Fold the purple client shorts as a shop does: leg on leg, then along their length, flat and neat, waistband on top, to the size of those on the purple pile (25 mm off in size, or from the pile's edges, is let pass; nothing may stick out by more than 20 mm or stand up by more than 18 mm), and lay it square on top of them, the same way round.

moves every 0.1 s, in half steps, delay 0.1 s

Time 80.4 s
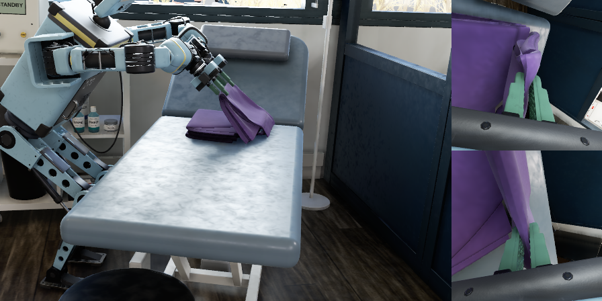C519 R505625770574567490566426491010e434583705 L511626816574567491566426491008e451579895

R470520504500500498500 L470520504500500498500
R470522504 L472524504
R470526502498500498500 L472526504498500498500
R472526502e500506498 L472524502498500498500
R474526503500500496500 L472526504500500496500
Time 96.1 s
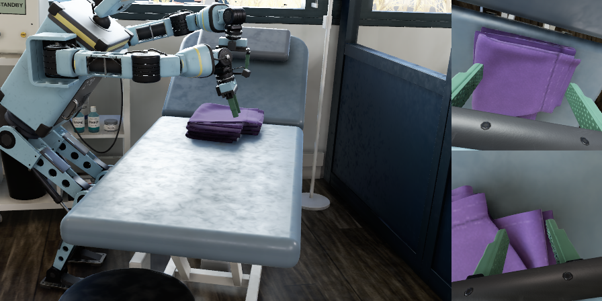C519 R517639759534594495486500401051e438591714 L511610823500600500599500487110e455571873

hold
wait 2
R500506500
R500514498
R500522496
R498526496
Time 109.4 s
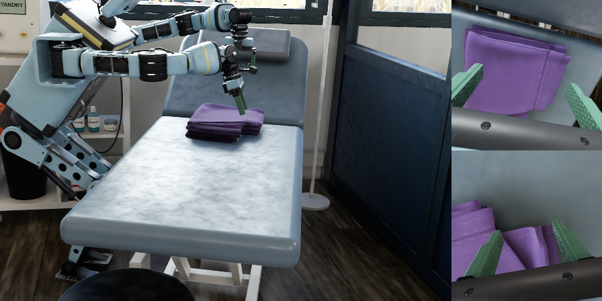C519 R523636758534594495486500401066e444590713 L517609822501600500599499487110e462571873

B549500501
B540500500
B525500500
hold
hold
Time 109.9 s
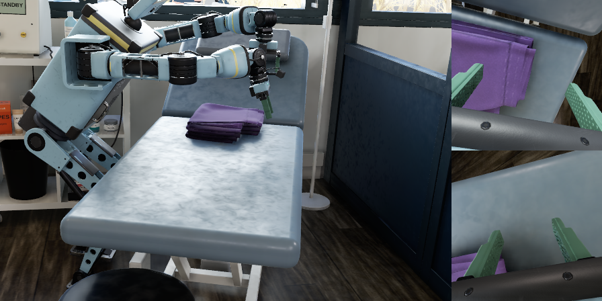C519 R548638755533594495487500401066e467590710 L541610819500600500599500487110e484571869

hold
hold
hold
hold
hold
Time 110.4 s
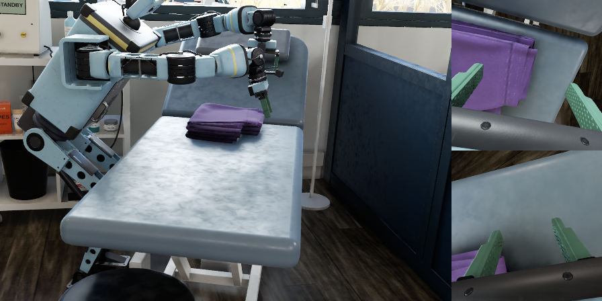C519 R546637755534594495487500401066e467590711 L540610819500600500599500487110e484571870

hold
hold
R498500498496488502500
R496500498492474504503
R494500498490468505500
R496500498490470505500
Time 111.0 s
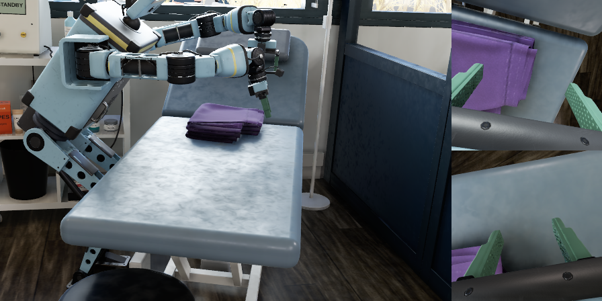C519 R546637755533594495496496400069e467589710 L540609819500600500599500487110e484571870

R496500498492470506500
R496500500492470506503
R496502498490470505500
R496502498490468505500
R496502498492468506500
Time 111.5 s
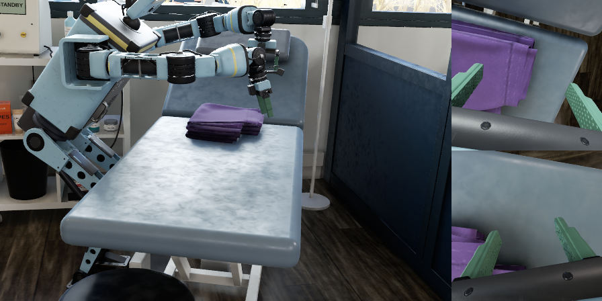C519 R545637754530595496525488404072e467589710 L540609819500600500599500487110e484571870

R496500498492470506504
R496502498492470506500e500492502
R498502500492470506500
R498502500494468506500
R496502500494468504504
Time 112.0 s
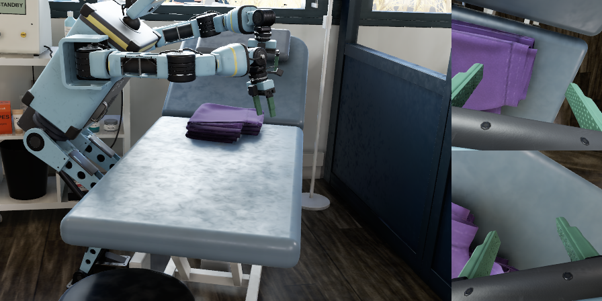C519 R544638754526596496550483415076e467588711 L540609819500600500599500487110e484571870

R496502498492470504500
R496502498492470506500
R496502498494470506500
R496502498494468506504
R496504498494468504500
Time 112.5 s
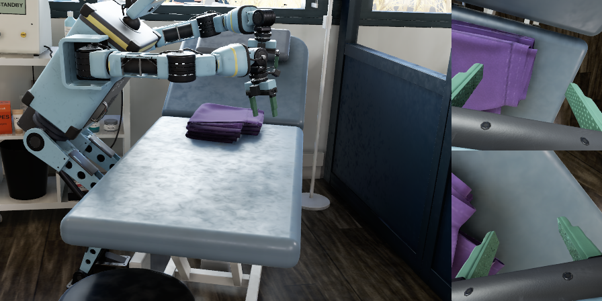C519 R543638753522597497576481438080e467589711 L540609819500600500599500487110e484571870

R498504500494468504500
R498502498494470506500
R496502498494470506503
R496504498494468504500e500494500
R496504498496468504500
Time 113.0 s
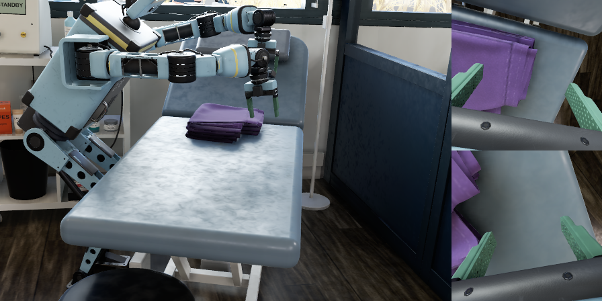C519 R542639753519598497592482464087e467589712 L540609819500600500599500487110e484571870

R498502498496468504500
R498504498496468506504
R496504500496468506500
R496502498496470504500
R496502498496470504500
